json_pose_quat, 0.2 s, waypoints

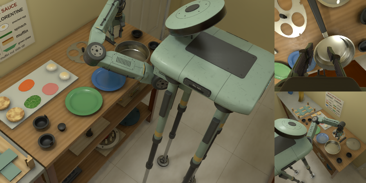R 621 -123 157, -1 0 -100, -42 -91 1, 44. Base. Camera -202 970 1226, 33 -57 -75, -81 -58 9
{"arm": {"position": [0.621, -0.123, 0.157], "rotation": [0.002, 0.976, -0.217, -0.004], "gripper": 0.044}, "base": [0.000, 0.000, 0.000]}

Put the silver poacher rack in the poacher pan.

{"arm": {"position": [0.667, -0.094, 0.146], "rotation": [-0.001, 0.967, -0.255, -0.001]}}
